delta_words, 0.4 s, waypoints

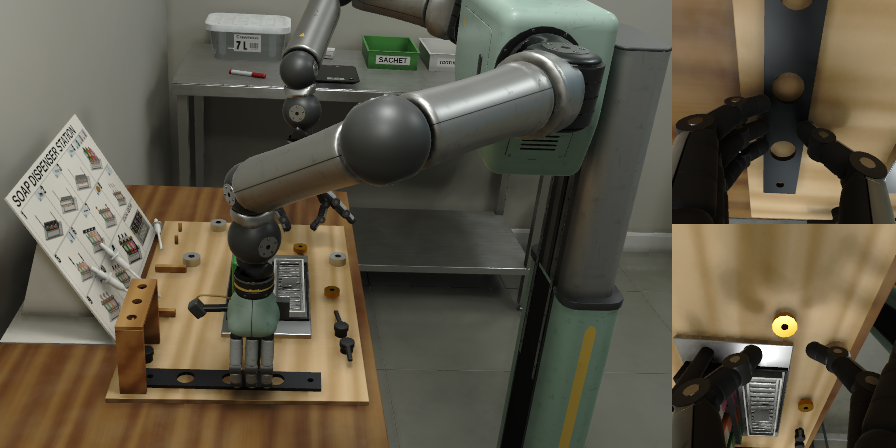R -33 688 1434, 3 99 -14, 97 0 23, 39, tips 0 -29 144, 23 100 131, 0 28 146, -23 103 129. L -87 732 985, 0 100 0, -3 0 100, 23, tips 0 20 144, 23 -21 146, 0 -21 146, -23 -21 146. Base. Camera 764, 3 43 90, 100 -6 0

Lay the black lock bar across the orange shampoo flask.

R right 0 tipaway 0 close 1t500500500i500503497m500500500r500500501 L right 7 up 9 away 4 tipaway 0 close 14t500483493i500509497m500509497r500510497 B500500500
